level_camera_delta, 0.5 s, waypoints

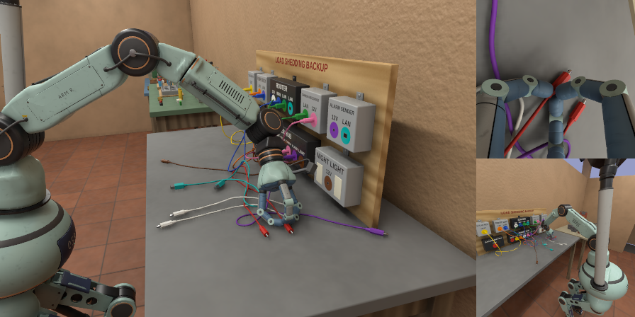R 94 416 651, 15 77 -63, -76 -32 -57, 5, tips 0 -12 132, 8 4 131, -9 6 133. Base. Camera 424, -1 35 93, 100 4 0

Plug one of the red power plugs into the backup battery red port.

R500477500500500500495t500502498i499500501m504497497
